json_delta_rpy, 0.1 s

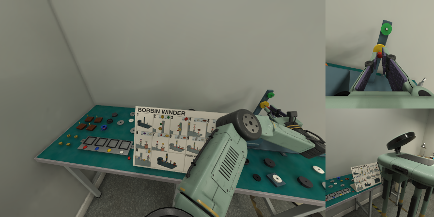R 827 -527 186, 100 0 2, -1 -97 26, 12. Base. Camera 243 12 555, 80 11 -58, 14 -99 0

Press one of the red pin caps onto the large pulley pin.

{"arm": {"position": {"x": 2.9, "y": 0.0, "z": 0.8}, "grip": 0.00}}
